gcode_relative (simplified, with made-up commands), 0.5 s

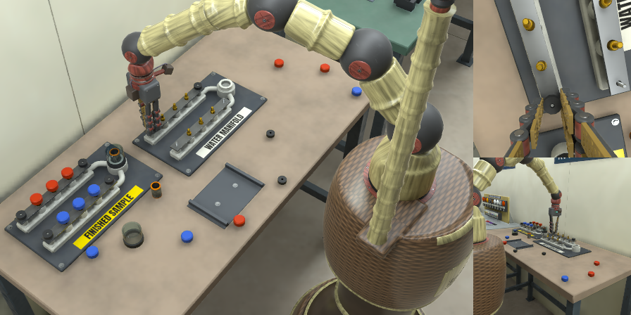R 697 264 962, 0 0 -100, -99 13 0, 23. Base. Camera -358 1042 2297, 44 -48 -76, -74 -67 0

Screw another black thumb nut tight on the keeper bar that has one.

G91 G1 X0.0 Y0.0 Z-0.2 A0.0 B0.0 C-58.9 S0.0
